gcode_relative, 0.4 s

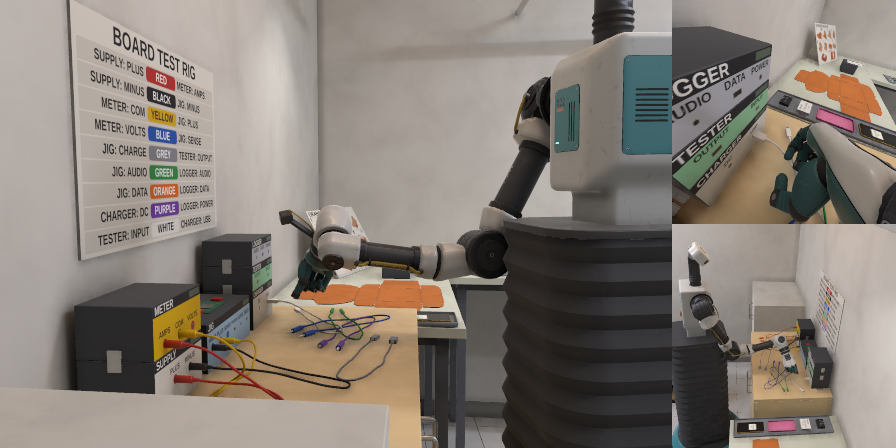R 548 -323 929, 42 -6 -90, -15 -99 0, 10, tips 17 29 106, 17 65 108, 6 43 74, -10 40 66, -21 39 59. Base. Camera 558 939 1198, -8 -99 -8, -100 8 -1

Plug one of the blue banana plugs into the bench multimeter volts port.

G91 G1 X-6.4 Y5.5 Z5.5 A-0.2 B-0.3 C0.0 S10.7
M100 (base) -35.3 23.6 4.9
